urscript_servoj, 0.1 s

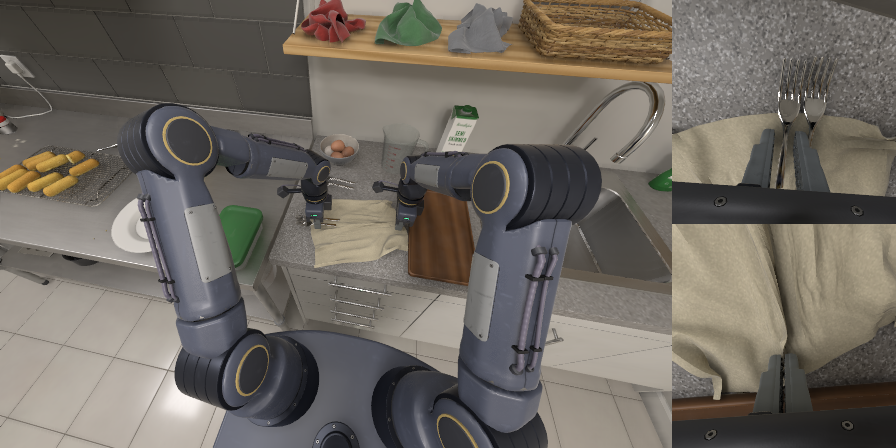R joints -30 48 -22 86 -4 53 106, 519 -89 22, 0 0 -100, 100 0 0, 2. L joints -2 39 9 97 -33 52 -50, 486 162 16, 0 0 -100, 99 16 0, 17. Torso joints 541. Base. Head 11 54. Camera 46 15 635, 58 12 -81, 20 -98 0
servoj([-0.5221, 0.8453, -0.3884, 1.5043, -0.0630, 0.9197, 1.8530]) # right
rq_move(250) # right
servoj([-0.0281, 0.6733, 0.1487, 1.7016, -0.5695, 0.9071, -0.8726]) # left
rq_move(216) # left
set_torso([0.541])
set_base([0.000, 0.000, 0.0000])
set_head([0.1986, 0.9366])

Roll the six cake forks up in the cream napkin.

rq_move(255) # right
rq_move(234) # left
set_base([0.000, 0.000, 0.0002])
